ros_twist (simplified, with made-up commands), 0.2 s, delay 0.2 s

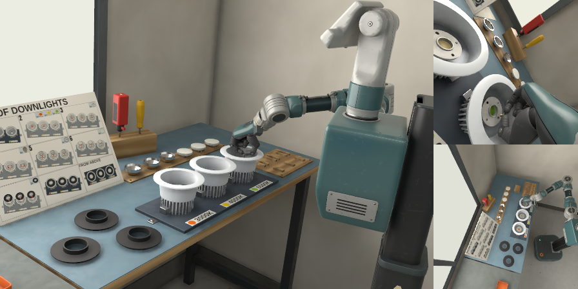R 419 -424 82, -3 -29 -96, 100 -9 0, 0, tips 18 36 107, 19 55 108, 6 44 69, -10 41 62, -21 40 56. Base. Camera 1 1110 664, 30 -89 -33, -93 -35 9

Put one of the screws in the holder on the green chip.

twist: {linear: {x: -0.002, y: -0.006, z: -0.009}, angular: {x: 0.01, y: 0.02, z: 0.00}}
gripper: {position: 0.000}
thumb: {thumb_x: 0.000, thumb_y: 0.000, thumb_z: 0.000}
index: {index_x: 0.000, index_y: 0.000, index_z: 0.000}
middle: {middle_x: 0.000, middle_y: 0.000, middle_z: 0.000}
ring: {ring_x: 0.000, ring_y: 0.000, ring_z: 0.000}
little: {little_x: 0.000, little_y: 0.000, little_z: 0.000}
cmd_vel: {linear: {x: 0.000, y: 0.000}, angular: {z: 0.00}}
